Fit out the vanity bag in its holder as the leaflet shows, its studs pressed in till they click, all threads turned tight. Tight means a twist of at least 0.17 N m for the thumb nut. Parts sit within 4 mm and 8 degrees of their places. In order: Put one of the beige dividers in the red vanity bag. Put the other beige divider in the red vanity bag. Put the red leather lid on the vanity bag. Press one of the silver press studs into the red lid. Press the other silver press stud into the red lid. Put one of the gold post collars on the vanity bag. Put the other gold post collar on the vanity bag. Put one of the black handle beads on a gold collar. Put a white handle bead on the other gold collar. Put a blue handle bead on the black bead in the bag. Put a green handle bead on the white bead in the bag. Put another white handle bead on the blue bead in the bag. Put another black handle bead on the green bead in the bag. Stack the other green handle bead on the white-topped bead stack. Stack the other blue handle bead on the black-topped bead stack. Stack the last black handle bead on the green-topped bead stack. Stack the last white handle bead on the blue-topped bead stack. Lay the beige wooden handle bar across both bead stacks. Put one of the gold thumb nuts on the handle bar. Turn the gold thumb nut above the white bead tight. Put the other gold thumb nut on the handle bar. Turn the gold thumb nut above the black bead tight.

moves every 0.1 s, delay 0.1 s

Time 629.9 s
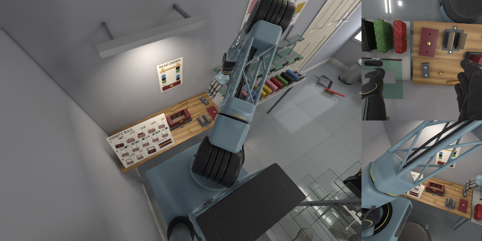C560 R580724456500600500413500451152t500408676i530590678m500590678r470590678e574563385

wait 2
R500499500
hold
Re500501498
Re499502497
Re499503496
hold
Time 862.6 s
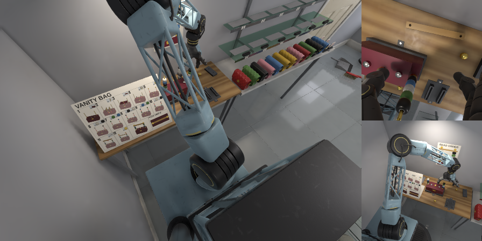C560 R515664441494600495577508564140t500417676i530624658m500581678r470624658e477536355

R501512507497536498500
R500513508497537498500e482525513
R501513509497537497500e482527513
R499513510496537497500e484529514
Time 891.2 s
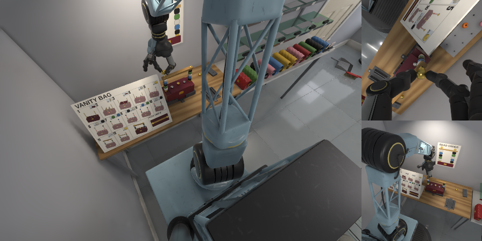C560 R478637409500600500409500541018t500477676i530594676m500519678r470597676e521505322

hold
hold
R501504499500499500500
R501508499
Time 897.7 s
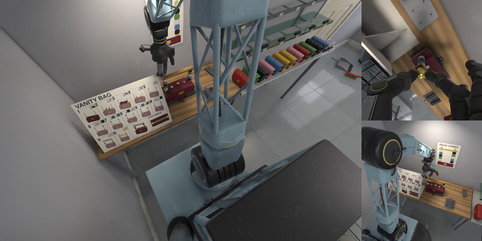C560 R478642409500600500517500599016t500479675i530598675m500518677r470596676e515506322

Rt500516494m500476490r500499500
R500500500500497500500t500506498i500500499m500490497r500501500
R500499500500494500500t500499500i500502499m500500501
R500499500500487500500m500501500r500501500
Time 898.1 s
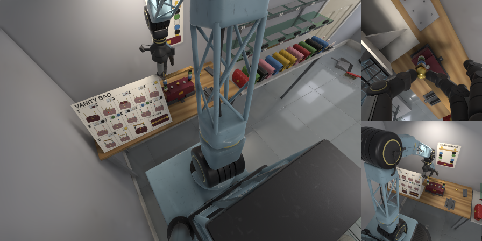C560 R478642409500600500514500599017t500478675i530596676m500518678r470595676e515505322

R500499500500479500500
R500500500500469500500t500499500m500500499
R500500500500461500500t500498500m500502499
R500500500500457500500t500495499m500504499
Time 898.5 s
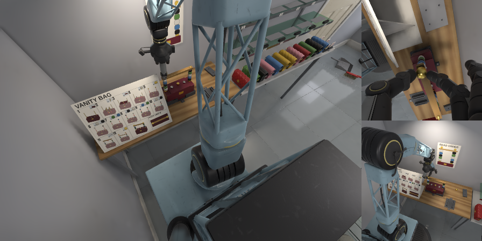C560 R478641409500600500471500596021t500476676i530598675m500520678r470596676e517505323

R500500500500456500500e509501504
R500500500500456500500t500498500i500508496m500504500r500508496
R500500500500457500500i500516490r500517491
R499499499500457500500t500500501i500519488m500502501r500519489
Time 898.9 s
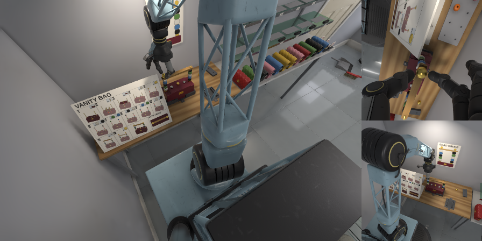C560 R478641409500600500424499565029t500472675i530602673m500524677r470599674e519506324

R499500499500456500500i500516489r500515490
R501500500500456500500t500499501i500512491r500509493
R501500500500458500500i500507494r500509493
R500500500500473500500i500505496r500508493
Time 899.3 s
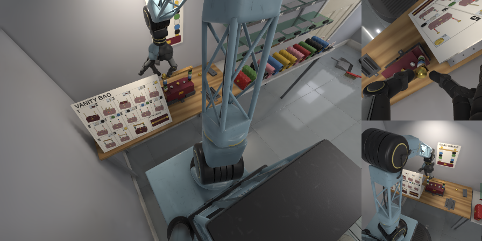C560 R478641409500600500400500507031t500472676i530621660m500526678r470618663e522506325

R500500500500489500500
hold
hold
R500500500500502500500t500502500m500499500
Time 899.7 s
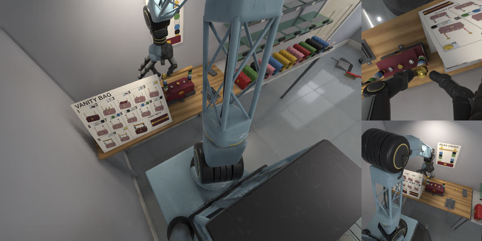C560 R478641409500600500401500490031t500471676i530625657m500526678r470624657e523506325

R499501500500503500500t500506500m500495500
R499501499500504500500
R500501499500505500500t500506500m500495500
R500500500500507500500t500501500m500495500
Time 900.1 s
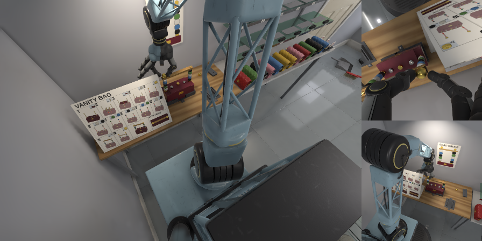C560 R478641409500600500400500495022t500476676i530625657m500522678r470625657e522506325

R500500500500511500500m500495500
R500500500500521500500t500505498m500495498
R500500500500530500500t500514495i500497503m500484493r500494505
R500500501500537500500t500521491i500493506m500473487r500493506
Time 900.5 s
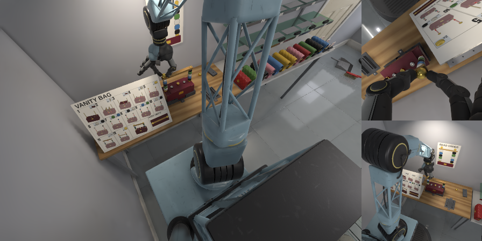C560 R478641409500600500402500518020t500477676i530625657m500519678r470624657e522506325

R500500501500542500500t500522491i500492507m500471486r500493506
R500500500500545500500i500492506m500471486r500492506
R500500500500545500500i500492506r500492506
R501500500500545500500i500492506r500492506
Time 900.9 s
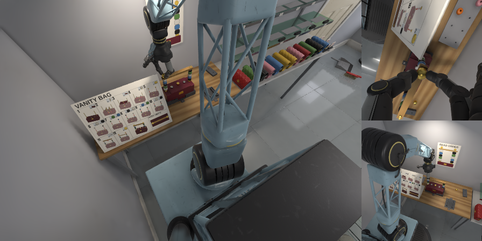C560 R478641409499600500436500577016t500479675i530614666m500519677r470614665e519506324

R501500500500545500500i500492505r500492505
R501500500499545500500i500493505r500492505
R500500500499545500500i500496502r500492505
R500500500500539500500i500496502r500492504
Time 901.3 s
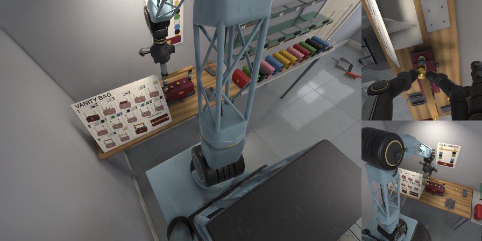C560 R478642409499600500497500600016t500479675i530608671m500519677r470605672e516506323

R500500500500523500500i500500499r500494503
hold
Rr500496502
hold
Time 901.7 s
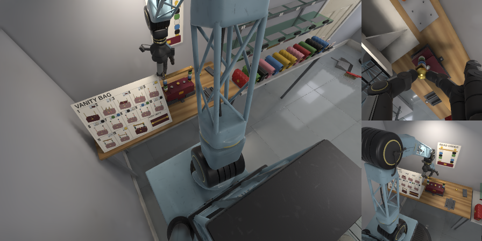C560 R478641409499600500517500599016t500479675i530601674m500519677r470598675e515505323

R500500500500499500500t500513495i500505497m500480492r500498501
R500499500500496500500t500503499i500501500m500495499r500501499
R500499500500492500500t500499500i500499500m500501500r500503499
R500499500500485500500i500499500
R500499500500477500500t500499500i500499501
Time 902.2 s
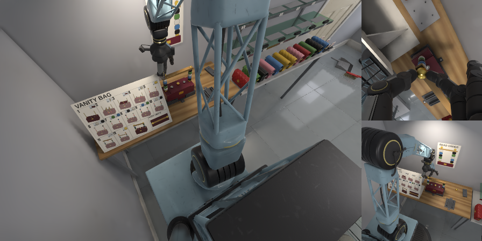C560 R478641409499600500509500600020t500478676i530601675m500520678r470599675e516505322

R500499500500467500500i500497502m500500499
R500500500500459500500t500496500i500502499m500503500r500505497
R500500500500456500500t500494500i500513491m500506500r500512492
R500500500500456500500i500517489r500518488
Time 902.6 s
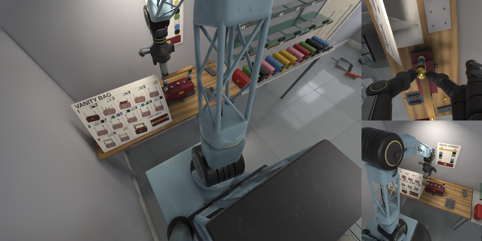C560 R478641409499600500459500591023t500476676i530600675m500522677r470602673e518505323

R500500500500457500500t500497500i500519486m500503501r500516489
R500500500500457500500r500513490
R501500500500456500500i500509493r500508493
R500500499500456500500i500505495r500505495
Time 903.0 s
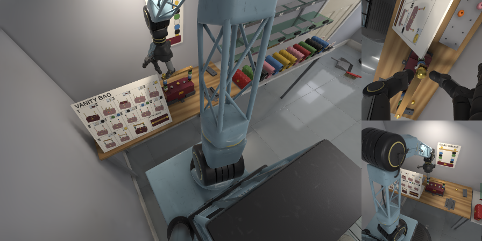C560 R478641409499600500417500556031t500472676i530619662m500526678r470619662e519506324

R500500499500456500500r500503497
R500500500500462500500i500502498
R500500500500478500500
R500500500r500501500
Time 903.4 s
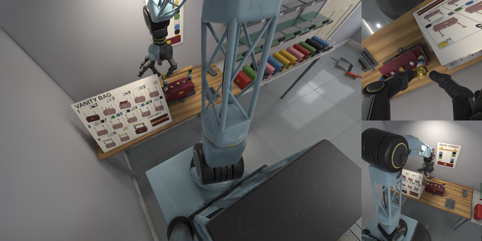C560 R478641409500600500400500497031t500472676i530624657m500526678r470624657e522506325

hold
hold
R500500500500501500500t500503500m500497500
R500501500500502500500t500505500m500494500
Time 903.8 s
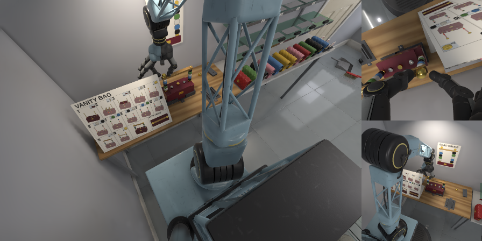C560 R478641409500600500400500491031t500472676i530625657m500526678r470625657e522506325

R500501501500503500500t500505500
R500501501500505500500t500505500m500494500
R500500500500508500500t500505500m500494500
R500500500500512500500t500501500m500499500
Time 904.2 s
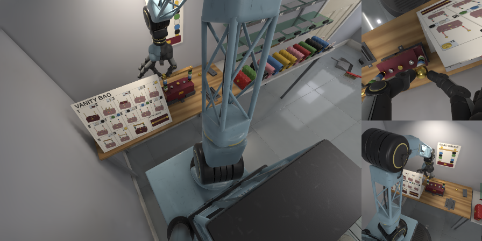C560 R478641409500600500400500495022t500476676i530625657m500521678r470625657e522506325

R500500500500520500500t500508497i500497503m500488495r500498501
R500501500500529500500t500515494i500493506m500476489r500495505
R500500500500537500500t500521491i500493506m500468484r500492506
R500500500500542500500i500492506m500470485r500492506
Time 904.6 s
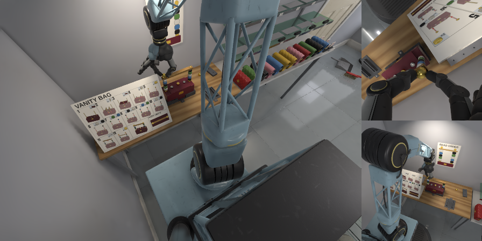C560 R478642409500600500405500530017t500478676i530621660m500518678r470621660e520506325

R501500500500545500500t500521491i500492506m500470485r500492506
R500500500500545500500i500492506r500492505
R500500500500544500500i500492505r500492505
R500500500500544500500i500492505r500492505
